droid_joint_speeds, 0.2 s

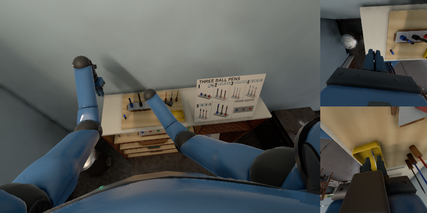R joints -24 25 63 -19 -100 -59, 531 -94 49, -5 -37 -93, 99 -15 1, 20. L joints 7 37 73 0 -111 160, 635 281 199, 0 -1 -100, -23 -97 1, 9. Torso joints 808. Base. Camera 98 -8 859, 52 -7 -85, -13 -99 0

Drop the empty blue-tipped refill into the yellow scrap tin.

[0.00, 0.00, 0.00, 0.00, 0.00, 0.00, 0.79, 0.00, 0.00, 0.00, 0.00, 0.00, 0.00, 1.00, 0.000, 0.000, 0.000, 0.00]
